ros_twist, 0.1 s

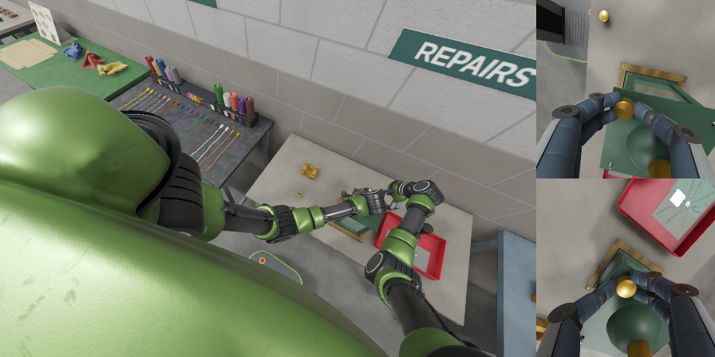R 654 -265 201, -7 -5 -100, -75 -66 9, 14, tips 0 -17 145, 12 14 145, -12 14 145. L 529 -140 201, -9 -1 -100, 99 12 -9, 14, tips 0 16 145, 12 -14 145, -12 -15 145. Base. Camera 91 36 1018, 40 26 -88, 54 -84 0

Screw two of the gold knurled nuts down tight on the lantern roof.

right_twist: {linear: {x: 0.000, y: 0.000, z: 0.000}, angular: {x: 0.02, y: 0.00, z: -1.11}}
right_gripper: {position: 0.000}
right_thumb: {thumb_x: 0.000, thumb_y: 0.000, thumb_z: 0.000}
right_index: {index_x: 0.000, index_y: 0.000, index_z: 0.000}
right_middle: {middle_x: 0.000, middle_y: 0.000, middle_z: 0.000}
left_twist: {linear: {x: 0.000, y: -0.006, z: 0.004}, angular: {x: -0.02, y: -0.01, z: -1.17}}
left_gripper: {position: 0.000}
left_thumb: {thumb_x: 0.000, thumb_y: 0.000, thumb_z: 0.000}
left_index: {index_x: 0.000, index_y: 0.000, index_z: 0.000}
left_middle: {middle_x: 0.000, middle_y: 0.000, middle_z: 0.000}
cmd_vel: {linear: {x: 0.000, y: 0.000}, angular: {z: 0.00}}
